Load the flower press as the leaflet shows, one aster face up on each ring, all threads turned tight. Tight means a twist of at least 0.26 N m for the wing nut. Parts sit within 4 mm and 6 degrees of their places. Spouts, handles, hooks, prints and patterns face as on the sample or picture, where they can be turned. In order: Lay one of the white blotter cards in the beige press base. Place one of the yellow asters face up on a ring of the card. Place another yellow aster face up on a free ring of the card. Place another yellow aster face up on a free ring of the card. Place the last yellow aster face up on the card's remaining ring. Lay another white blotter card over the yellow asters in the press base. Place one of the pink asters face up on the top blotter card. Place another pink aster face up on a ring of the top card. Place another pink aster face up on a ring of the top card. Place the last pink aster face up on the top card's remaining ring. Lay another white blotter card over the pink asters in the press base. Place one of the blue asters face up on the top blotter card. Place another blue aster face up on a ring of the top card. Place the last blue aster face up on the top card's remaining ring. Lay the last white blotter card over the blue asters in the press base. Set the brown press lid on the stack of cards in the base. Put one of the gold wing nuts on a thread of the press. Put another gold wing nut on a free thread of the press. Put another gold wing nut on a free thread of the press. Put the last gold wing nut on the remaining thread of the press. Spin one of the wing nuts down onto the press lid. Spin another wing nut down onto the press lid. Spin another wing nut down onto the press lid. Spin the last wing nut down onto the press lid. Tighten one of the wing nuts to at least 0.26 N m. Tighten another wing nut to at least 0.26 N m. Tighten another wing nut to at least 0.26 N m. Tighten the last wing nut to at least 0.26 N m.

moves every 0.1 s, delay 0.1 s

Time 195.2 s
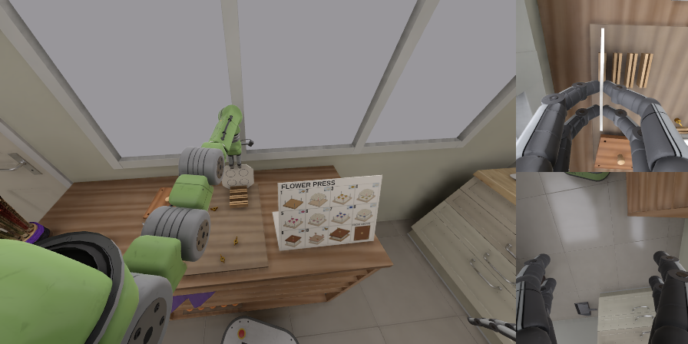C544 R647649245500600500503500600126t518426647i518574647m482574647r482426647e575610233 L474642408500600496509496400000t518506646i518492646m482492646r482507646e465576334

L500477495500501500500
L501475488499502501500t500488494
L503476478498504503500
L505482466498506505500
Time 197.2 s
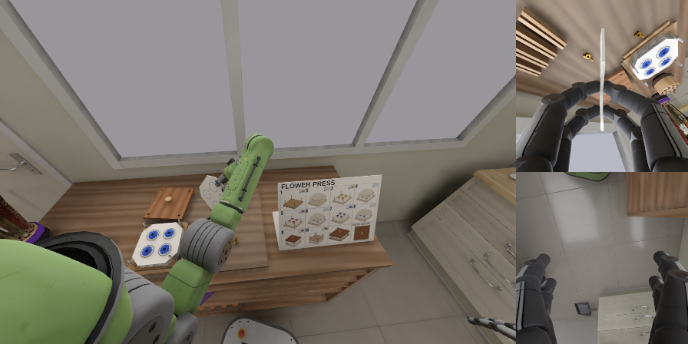C544 R647649245500600500503500600126t518426647i518574647m482574647r482426647e575610233 L465632365441581506447467422000t518506646i518492646m482492646r482507646e472599293

L491501488492512513500
L491502488492513513500
L491503488492513513500
L491502489492512512500
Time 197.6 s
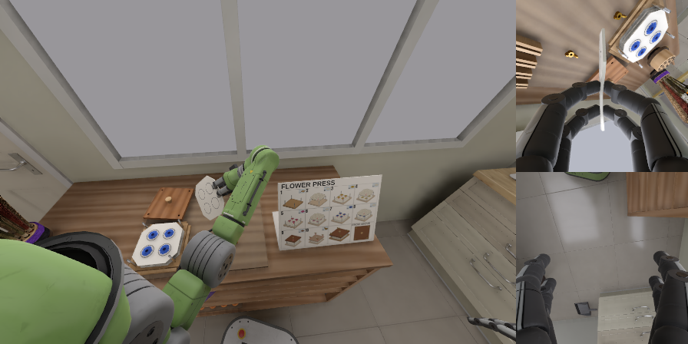C544 R647649245500600500503500600126t518426647i518574647m482574647r482426647e575610233 L462633361431571509442451435000t518506646i518492646m482492646r482507646e472605288

L491502489492512512500
L492501490491512511500
L494501491489511511500
L495500492488510511500e499504492
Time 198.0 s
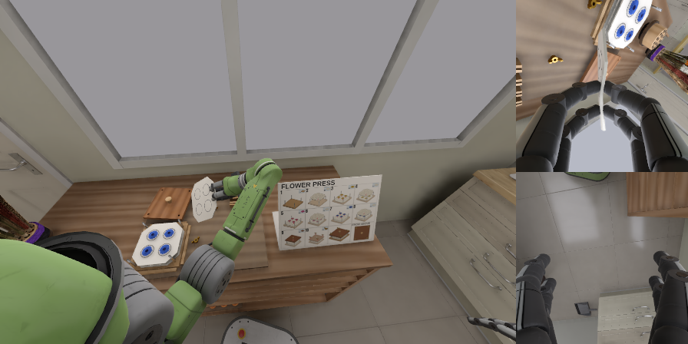C544 R647649245500600500503500600126t518426647i518574647m482574647r482426647e575610233 L459633356421559515441432455000t518506646i518492646m482492646r482507646e471613282

L496500493488510510500e499503492
L497500493487510510500e498504492
L497500493486510510500
L496499493487510510500
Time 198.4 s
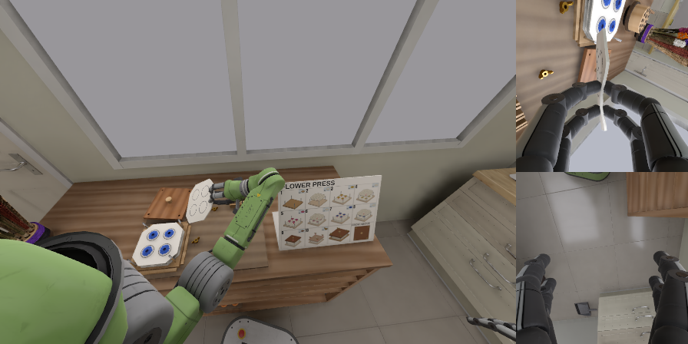C544 R647650245500600500503500600126t518426647i518574647m482574647r482426647e575611233 L457633354415550517448418478000t518506646i518492646m482492646r482507646e471616279

L496499493487510510500
L497499493488510510500
L497499494489508508500
L497500495492506506500
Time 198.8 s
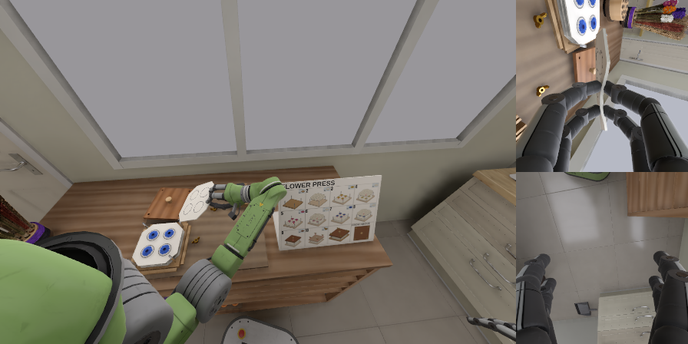C544 R647650245500600500503500600126t518426647i518574647m482574647r482426647e575611233 L456633351411541521458409500000t518506646i518492646m482492646r482507646e469618275

L498500497494504504500
L498499498497503503500
hold
hold
